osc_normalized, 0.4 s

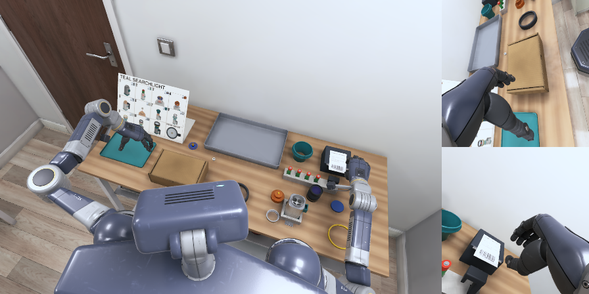R 587 -489 183, 57 -9 -82, 81 -11 57, 29, tips 14 25 124, 21 70 125, 4 69 126, -12 70 122, -27 72 109. L 510 394 209, -5 15 -99, -30 94 16, 96, tips 15 12 123, 21 -105 125, 4 -106 126, -13 -107 122, -28 -104 102. Base. Camera -106 -59 1123, 60 9 -80, 17 -99 1

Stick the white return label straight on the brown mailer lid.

[0.040, -0.054, -0.142, 0.125, -0.122, 0.130, 0.39, 0.000, 0.000, 0.000, 0.000, 0.000, 0.000, 0.000, 0.000, 0.000, 0.000, 0.000, 0.000, 0.000, 0.000, 0.000, -0.001, -0.007, 0.003, 0.000, 0.000, 0.000, -1.00, 0.000, 0.000, 0.000, 0.000, 0.000, 0.000, 0.000, 0.000, 0.000, 0.000, 0.000, 0.000, 0.000, 0.000, 0.000, 0.000, -0.002, 0.000]
